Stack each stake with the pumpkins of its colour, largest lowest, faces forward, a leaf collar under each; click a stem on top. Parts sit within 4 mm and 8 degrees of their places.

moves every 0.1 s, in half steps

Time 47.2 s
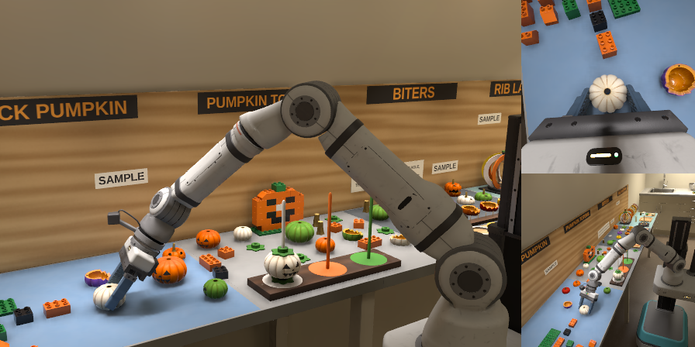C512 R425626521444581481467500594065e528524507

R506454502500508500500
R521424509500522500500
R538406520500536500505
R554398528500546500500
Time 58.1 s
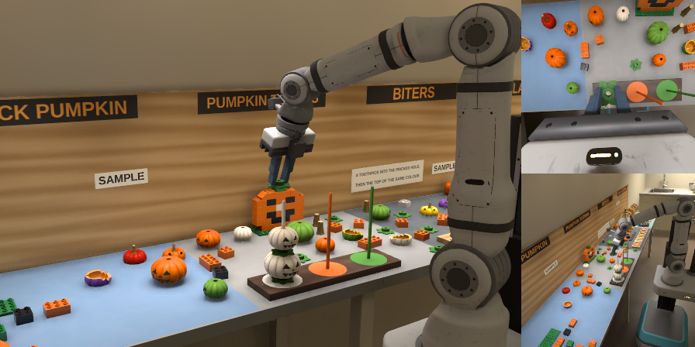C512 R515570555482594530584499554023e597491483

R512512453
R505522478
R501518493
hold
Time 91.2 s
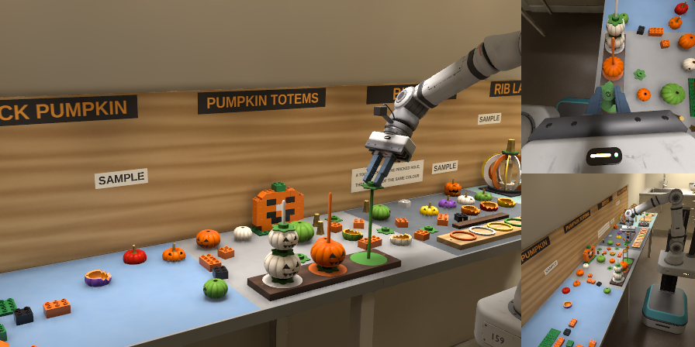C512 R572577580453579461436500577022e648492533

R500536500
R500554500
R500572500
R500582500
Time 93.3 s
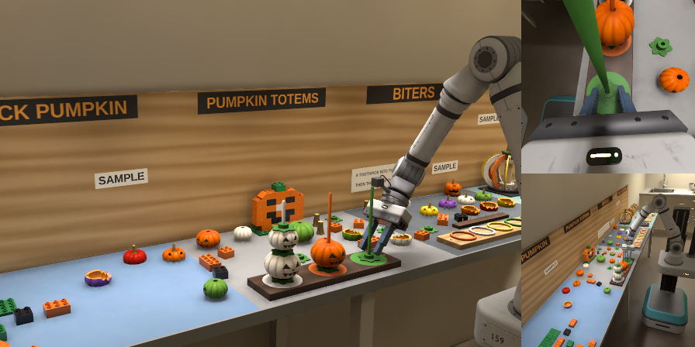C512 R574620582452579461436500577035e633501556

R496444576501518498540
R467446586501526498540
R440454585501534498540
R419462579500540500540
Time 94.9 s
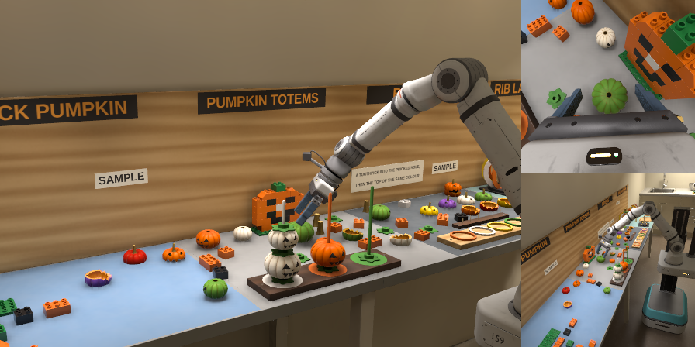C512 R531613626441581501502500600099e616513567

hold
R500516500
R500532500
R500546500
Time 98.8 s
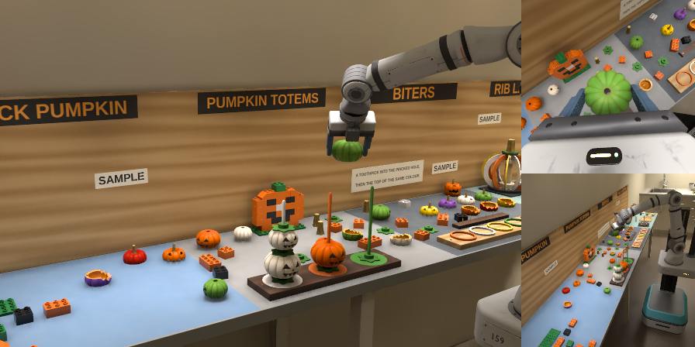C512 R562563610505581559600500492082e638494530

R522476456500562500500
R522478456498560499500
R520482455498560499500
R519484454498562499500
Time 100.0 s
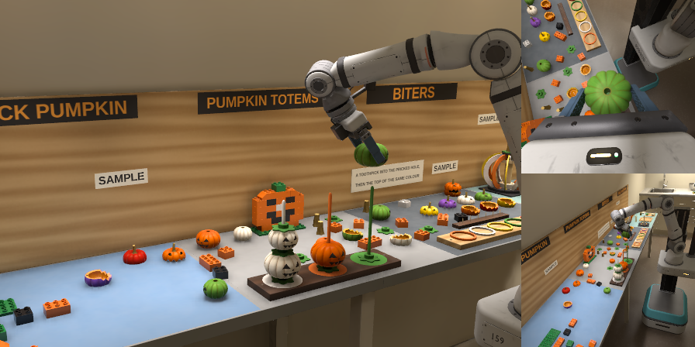C512 R574562583558581512519501402082e622499536

R505546484500528500500
R503532492499516502500
R501516496
hold
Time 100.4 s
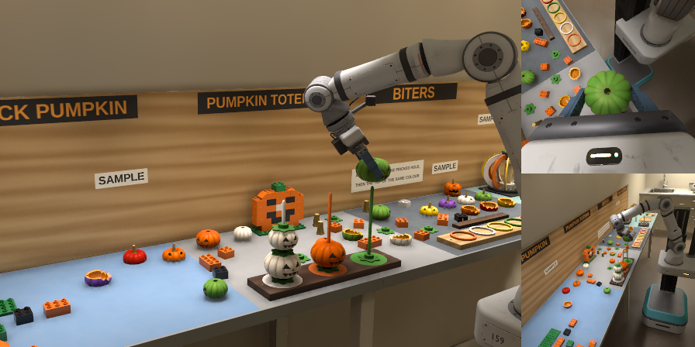C512 R575570581559581503505500400082e620500538

hold
hold
R502508501
R502520501
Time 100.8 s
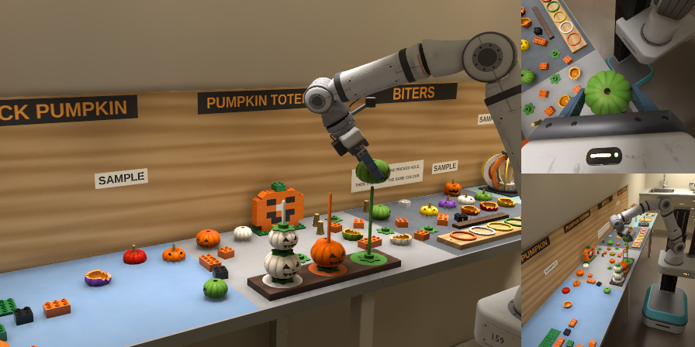C512 R575571581559581503505500400082e620500538

R502522501
R500522500
R500532500
R500548500
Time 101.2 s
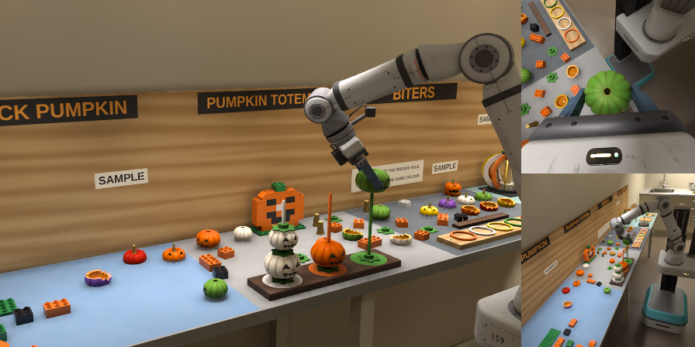C512 R575578581559581503505500400082e619501539

R500566500
R500580500
R500588500
R500590500
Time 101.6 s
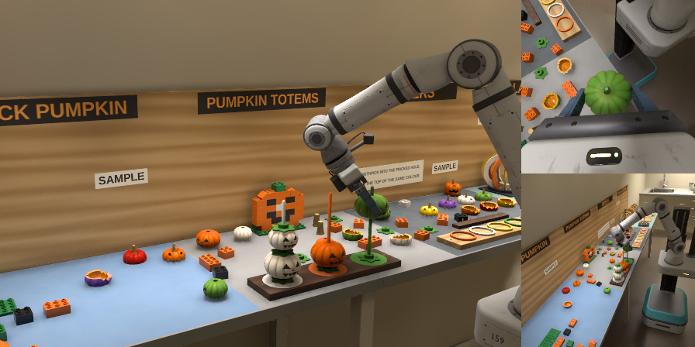C512 R575595581559581503505500400082e614504542

R500590500502500501500
R500588500
R498578499
R498564499
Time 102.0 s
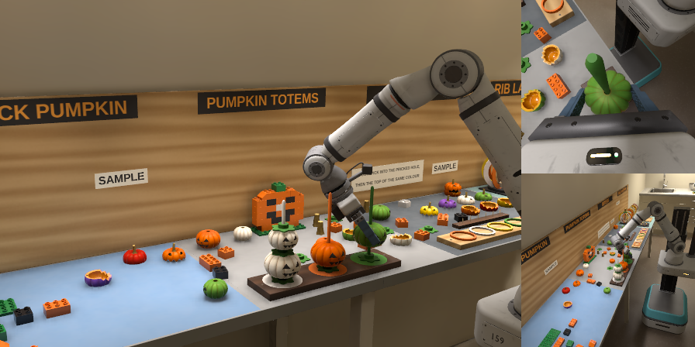C512 R575613581559581503505500400082e607509545

R500542500
R500522500500500500514
R500508500
hold
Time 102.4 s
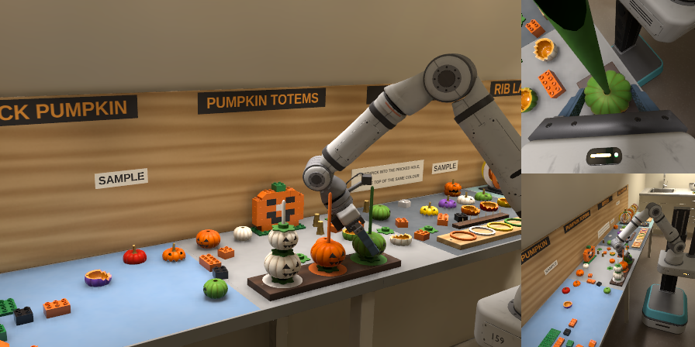C512 R575618581559581504505501400088e604511547

hold
hold
hold
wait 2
R487480500
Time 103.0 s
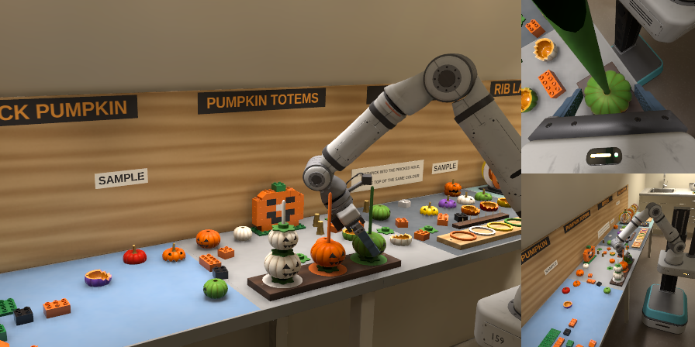C512 R574617581559581503505500400096e604511547

R471458505500498500500
R455438528500494500500
R450432557500488500500
R468442592500478500500
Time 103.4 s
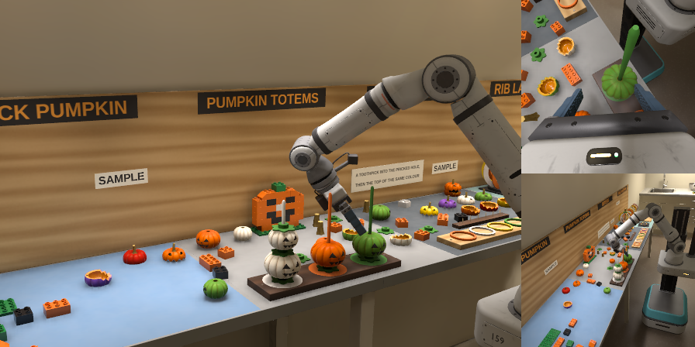C512 R566606587558581506510500400096e603511547

R494460613500468500460
R525474622501458498460
R549482621501448498460
R566488613501442498460
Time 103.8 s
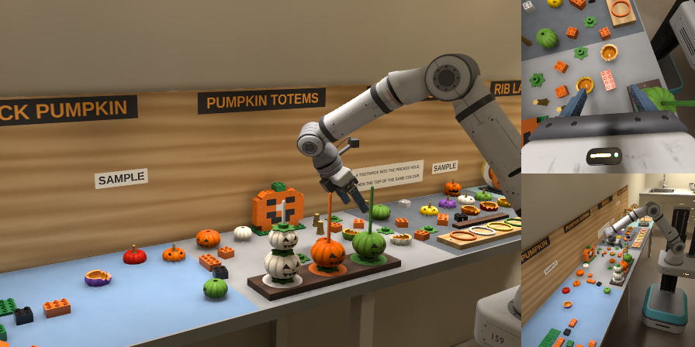C512 R572599614554581525542500409077e607511552

R575492608501440498460
R577496602503440500466
R580502599503440500500
R581518595503442500500
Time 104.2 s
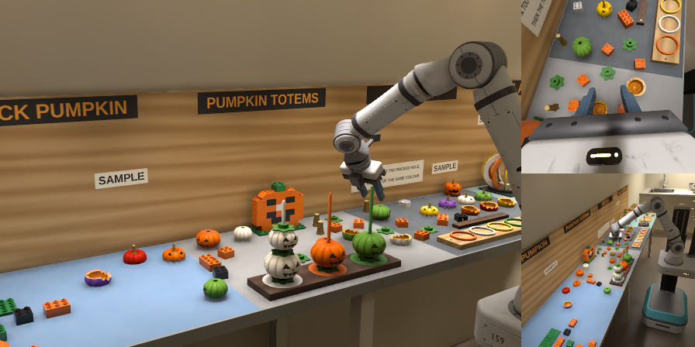C512 R585599633541580543572500431045e620505553

R576536588502444497500
R560554569502452497500
R543562549503464500500
R523554526502478501500
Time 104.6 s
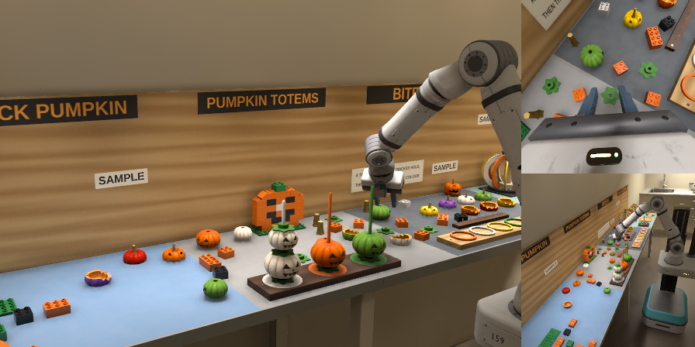C512 R599610649525579557592500460038e627504558

R511538509
R503520500
hold
hold
hold
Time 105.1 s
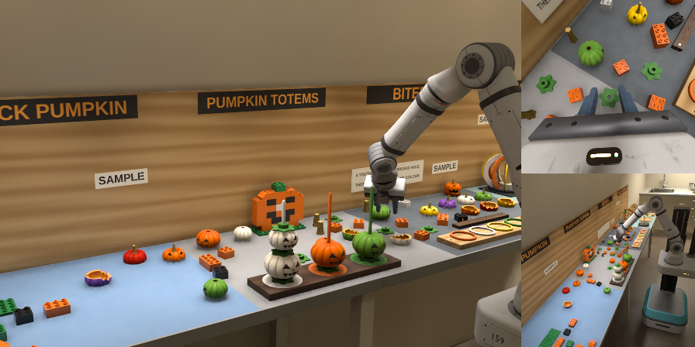C512 R600614649523579557593500462038e627505560

R500516500
R500536500
R500550500
R500554500
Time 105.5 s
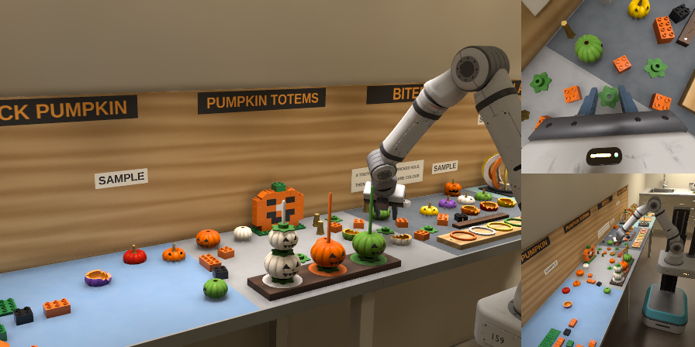C512 R599620649523579557593500462038e625507563

R500546500
R500534500
R501516498
hold
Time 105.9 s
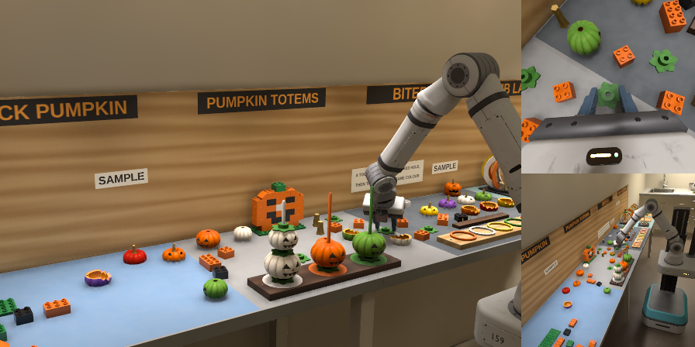C512 R600627649523579557593500462038e622511567

hold
hold
R500500500501500498482
hold
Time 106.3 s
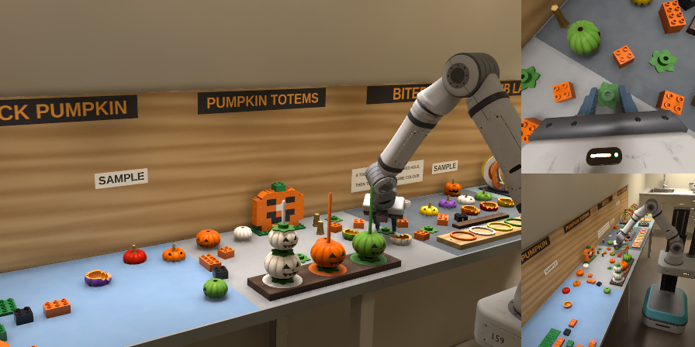C512 R600627649523578558593500462038e622511567

hold
hold
hold
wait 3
R497480498500500500505
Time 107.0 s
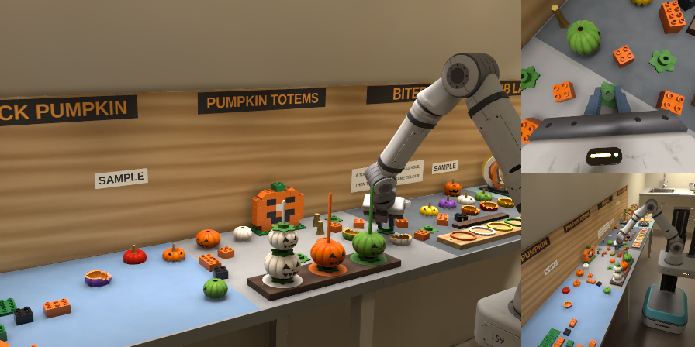C512 R600627649524578558593500462023e622511567

R495456491
R490426474500498500500
R484410456500496500500
R478404441500496500500
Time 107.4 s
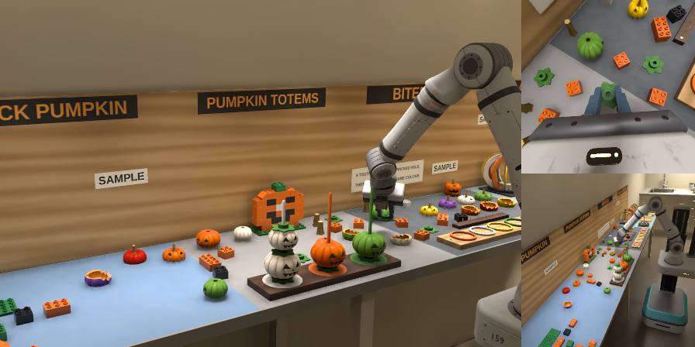C512 R597614644523578558593500463023e626504558

R475406434498496499500
R475410432498496499500
R473412428500496500500
R472416426500496500500
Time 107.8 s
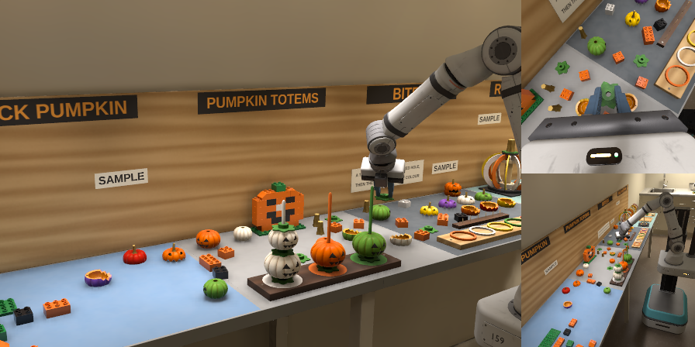C512 R592594630521578559594500466023e635496542

R470420422500496500500
R468422421498496499500
R468426418498496499500
R466432414500494500500
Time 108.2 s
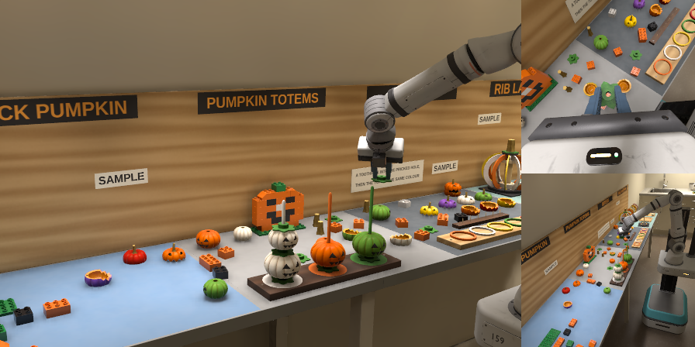C512 R586578613519578559595500469023e643493530

R464440407500494500500
R460454402500496500500
R460470402500496500500
R464492413500496500500
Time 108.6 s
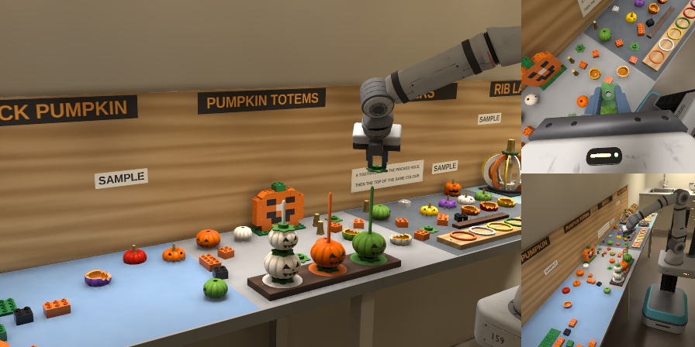C512 R579568596517578560596500473023e649492523

R474510430
R482524458498498499500
R492526481
R498516496
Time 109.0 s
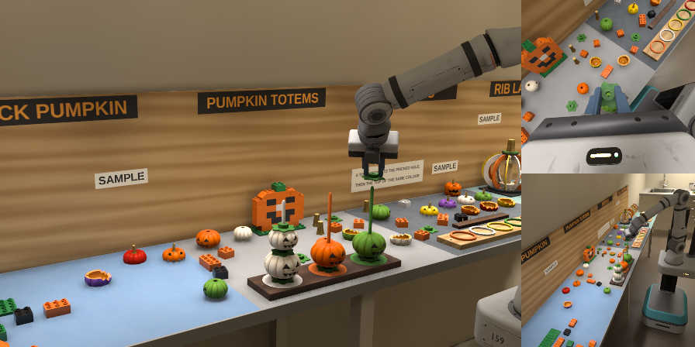C512 R574571583516578560597499475023e647492522

hold
hold
hold
R499512502
R499522502500500503500
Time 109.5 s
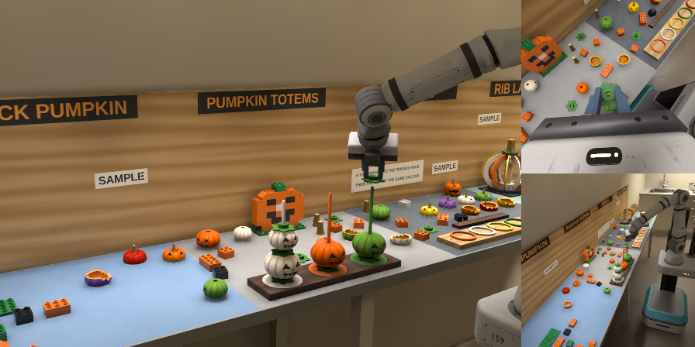C512 R574572583516578560597499475023e647492523

R499524502
R500520500500500500500
R498524499
R498534499
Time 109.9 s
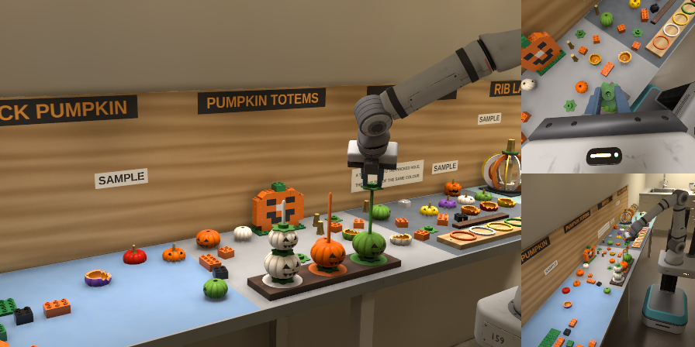C512 R574578583516578560597500475023e645492523

R501554498
R500574500
R500584500
R500584500
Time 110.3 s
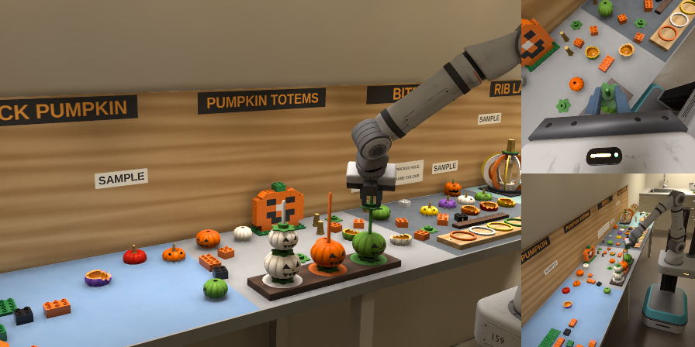C512 R574592583516578561597500475023e637493525

R500574500
R500560500
R501540498
R501522498500500500512
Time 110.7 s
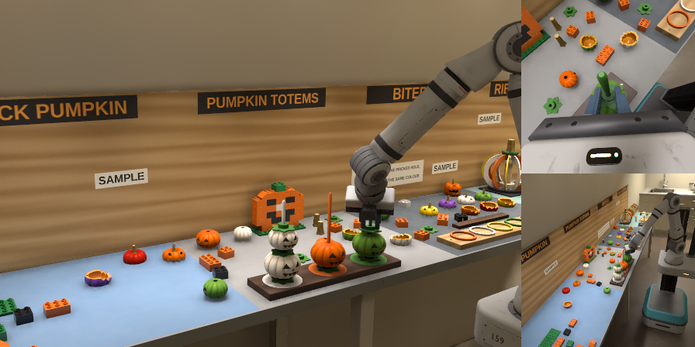C512 R574605583516578560597500475023e629495528

R500510500
hold
hold
R500498500
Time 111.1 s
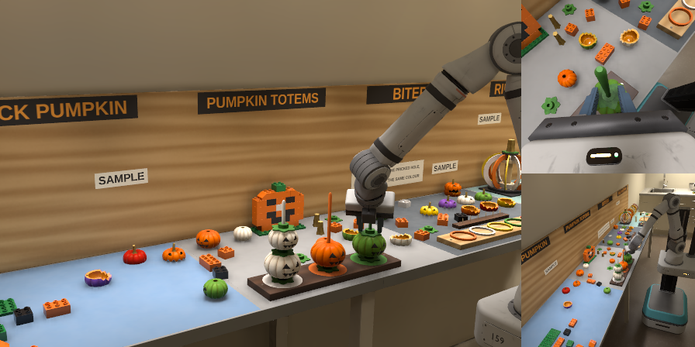C512 R574606583516578561597500475035e628496528

hold
hold
R496482492497498500500
R494460488493494502500
R496438505486486504500
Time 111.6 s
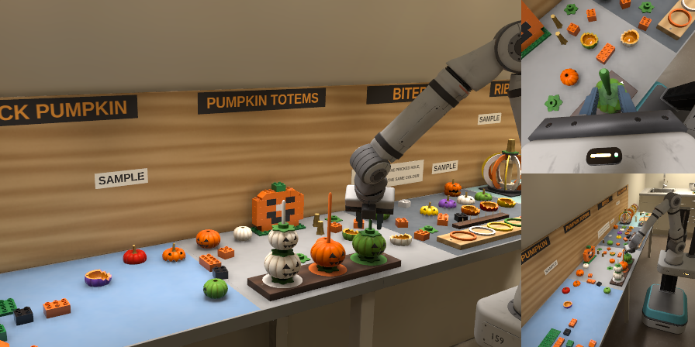C512 R573602582514579559597500477035e632495527

R501430531479476504500
R509440566476468504500
R515458591478462503540
R521480606483460499540
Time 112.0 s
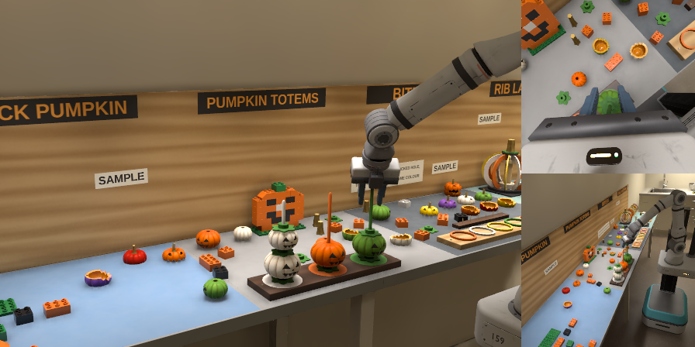C512 R574591591503587549600500494035e644492527

R525494610488460498540
R527504611494460498539
R528508612497460498500
R530512610498462499500
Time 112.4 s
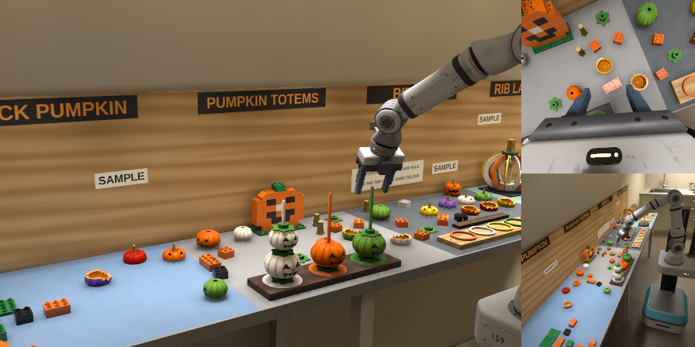C512 R580590617489591539597500526071e643493534

R530514610502464501500
R531516609504464501500
R531518609507464501500
R534520609508464503500
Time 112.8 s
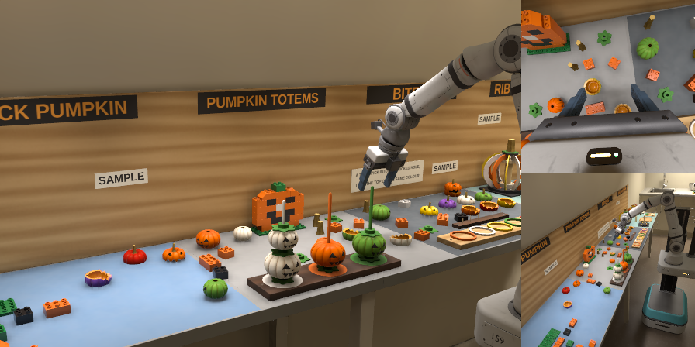C512 R587594640479591537587500550083e641496547

R534520609508464503500
R532524607509464505500
R532528605511464506500
R533538600513464510500
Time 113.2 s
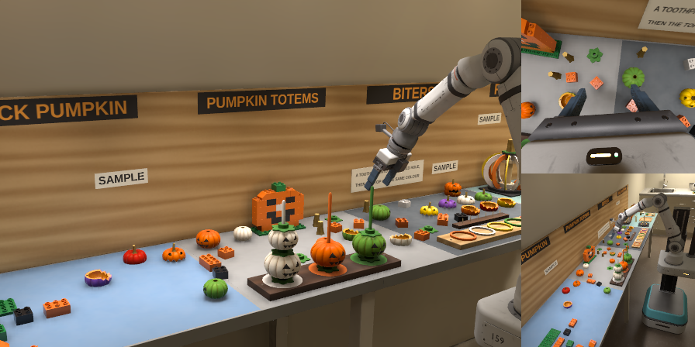C512 R593598659468588534573501568083e641503565

R531546593511466512500
R524556573510474510500
R517558549508480509500
R509546525507488508500
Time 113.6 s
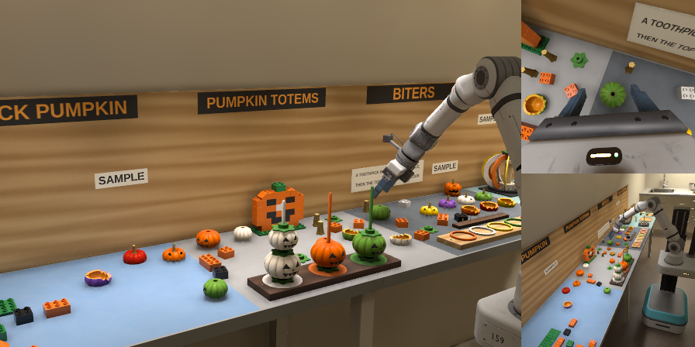C512 R599610678453582531556501583083e644514581

R504530511505494504500
R500514500
hold
R500500500
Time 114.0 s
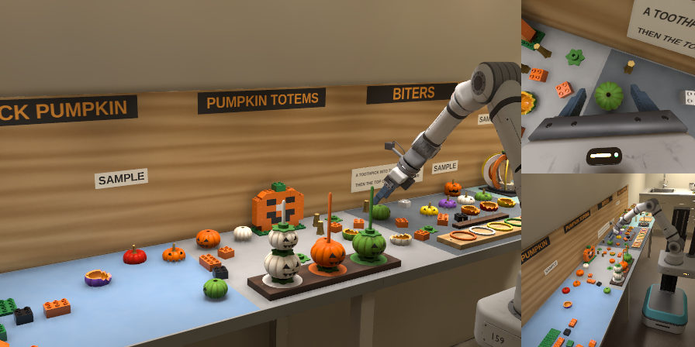C512 R599614679450581532554500584083e644516584

hold
R500502500
R498516499
R497532498
R498546499
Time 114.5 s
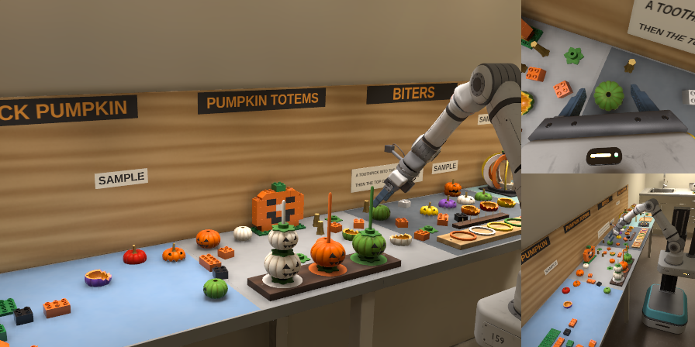C512 R599616679450581532554500584083e644517585

R498550499
R500542500
R500528500
R500514500
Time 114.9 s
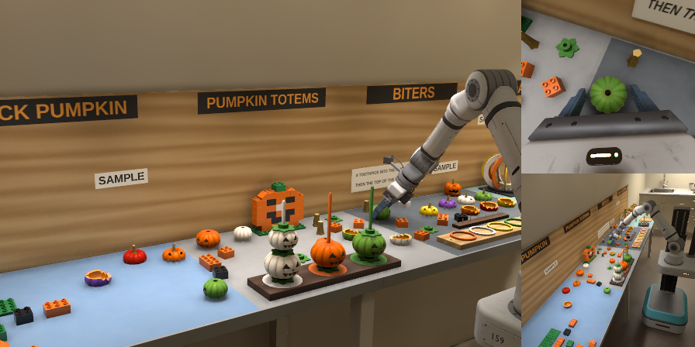C512 R599626679450581532554500584083e643520589

hold
hold
hold
R500500500499500502480
hold
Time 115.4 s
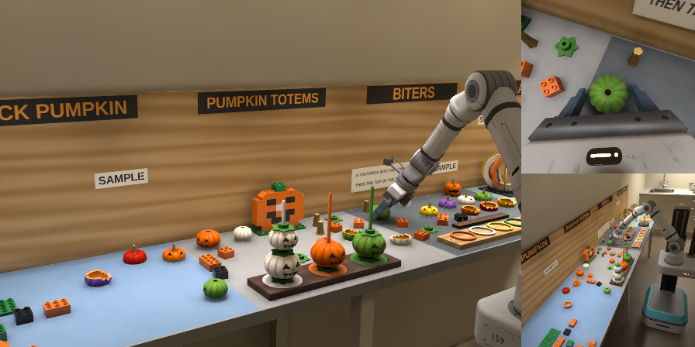C512 R599626679450581531554501584081e643521589

hold
hold
hold
hold
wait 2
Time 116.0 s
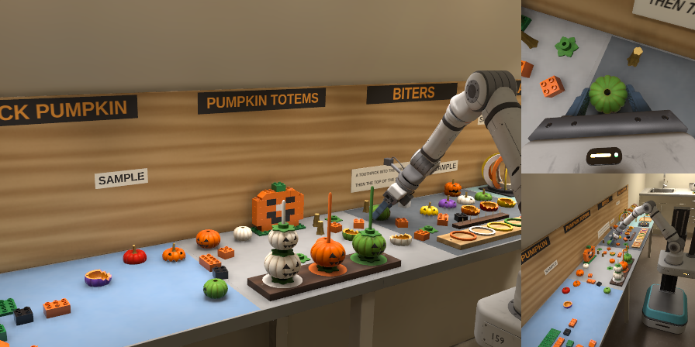C512 R599626679450581531554501584066e643521589

R500478497500502500505
R496454492500506500500
R488422473500514500500
R480408454500524500500
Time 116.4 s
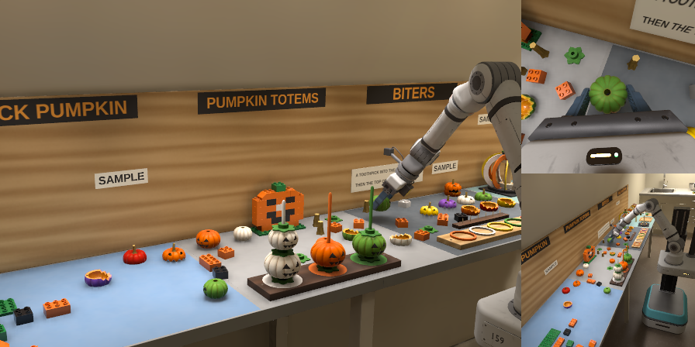C512 R598615676452581535560501580066e643516584

R474402436500528500500
R474410426500530500500
R474418420500528500500
R475422416500526500500
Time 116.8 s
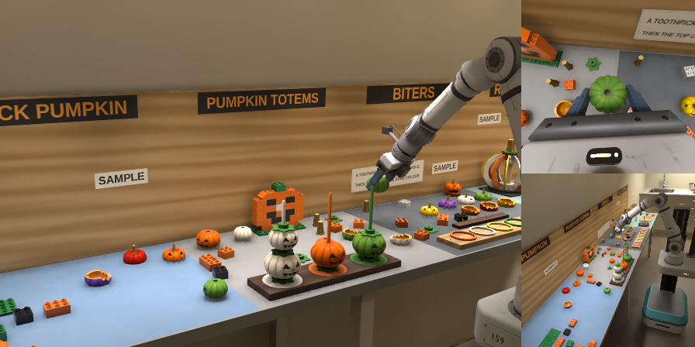C512 R592597660461580545575500566066e642502562

R476426412498524499500
R477430407497524500500
R476432404499522502500
R476436402499522502500
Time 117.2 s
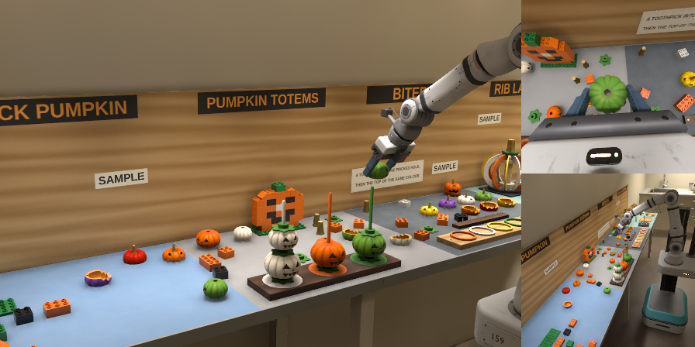C512 R587582640469580550585500553066e646494541

R476440402500522500500
R477444400498522499500
R477446397497522500500
R475450396499526502500
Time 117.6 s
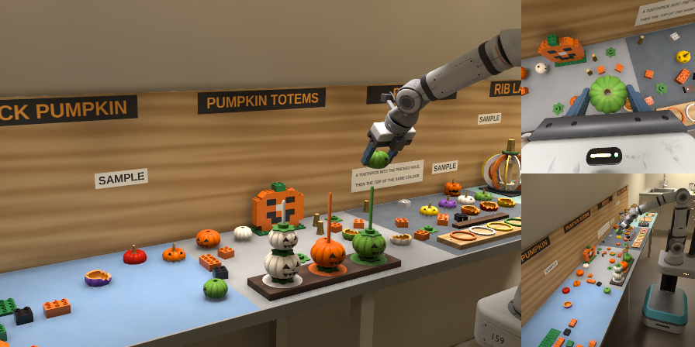C512 R582570619477580555592500538066e654491524

R475456393499530502500
R473464392497534500500
R473476389497540500500
R470492390498544499500
